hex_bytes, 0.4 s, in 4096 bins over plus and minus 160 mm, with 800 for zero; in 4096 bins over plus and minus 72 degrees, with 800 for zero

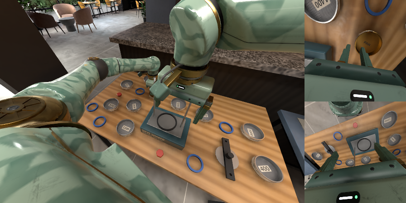R 70 242 182, 0 100 0, -86 0 50, 110. L 5 490 533, 0 100 0, 43 0 91, 30. Base. Camera 575, 0 74 67, 100 0 0

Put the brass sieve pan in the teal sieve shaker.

80080080080080080000080080584C800800800B9B800800800
